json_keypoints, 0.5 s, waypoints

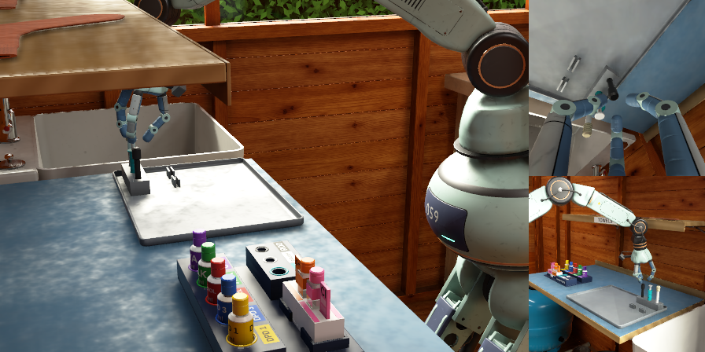R 611 -272 127, 23 0 -97, 96 14 23, 32, tips 0 -24 146, 21 11 146, -21 12 147. Base. Camera 778 1164 512, -27 -91 -32, -96 29 -1
{"arm": {"points": [583.4, -271.8, 244.1, 586.4, -275.4, 121.5, 636.3, -268.4, 133.4], "thumb": [0.0, -24.1, 146.3], "index": [20.9, 11.5, 146.4], "middle": [-20.6, 11.9, 146.5]}, "base": [0.0, 0.0, 0.000]}

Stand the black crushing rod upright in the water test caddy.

{"arm": {"points": [582.5, -271.4, 211.8, 585.4, -275.0, 89.1, 635.5, -267.9, 101.1], "thumb": [0.0, -24.5, 146.0], "index": [21.7, 12.0, 146.2], "middle": [-20.5, 11.7, 146.4]}, "base": [0.9, -0.8, 0.000]}
